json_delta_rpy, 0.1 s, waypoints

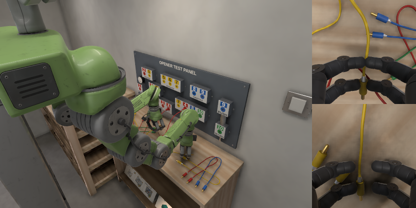R 539 -67 7, -5 5 -100, 73 68 -1, 21, tips 19 -19 130, 18 18 131, -18 19 131, -18 -18 131. L 507 139 80, 0 0 -100, 0 100 0, 0, tips 19 8 130, 18 -5 131, -18 -12 130, -18 11 129. Base. Camera -58 -574 805, 54 67 -51, 75 -66 -6

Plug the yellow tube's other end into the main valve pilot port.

{"right": {"position": {"x": 9.5, "y": 9.5, "z": -3.7}, "rotation": {"roll": 0.0, "pitch": -0.1, "yaw": 0.0}, "grip": 0.17, "thumb": {"thumb_x": 0.0, "thumb_y": 0.8, "thumb_z": 0.0}, "index": {"index_x": 0.0, "index_y": 0.3, "index_z": 0.1}, "middle": {"middle_x": 0.0, "middle_y": -0.2, "middle_z": 0.3}, "ring": {"ring_x": 0.0, "ring_y": -0.3, "ring_z": 0.1}}, "left": {"position": {"x": 0.1, "y": -0.1, "z": -0.4}, "rotation": {"roll": 0.3, "pitch": -0.1, "yaw": 0.0}, "thumb": {"thumb_x": -0.2, "thumb_y": -9.9, "thumb_z": -6.4}, "index": {"index_x": 0.0, "index_y": 15.9, "index_z": -10.5}, "middle": {"middle_x": 0.0, "middle_y": 14.0, "middle_z": -7.7}, "ring": {"ring_x": 0.0, "ring_y": -13.5, "ring_z": -7.3}}, "base": {"forward": 0.0, "left": -0.3, "turn_left": 0.0}}
